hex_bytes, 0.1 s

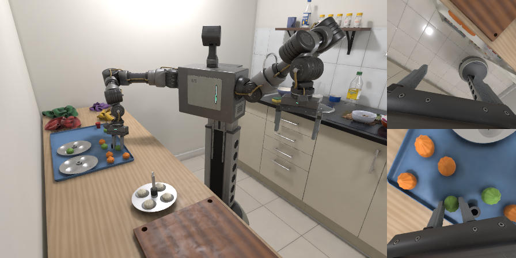R -428 617 1180, -4 98 -20, -98 0 21, 34. L 346 323 731, 0 100 0, -82 0 57, 110. Base. Camera 643, 0 39 92, 100 0 0

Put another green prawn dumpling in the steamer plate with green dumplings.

82180F765800800800B68800800800800800800000800800800
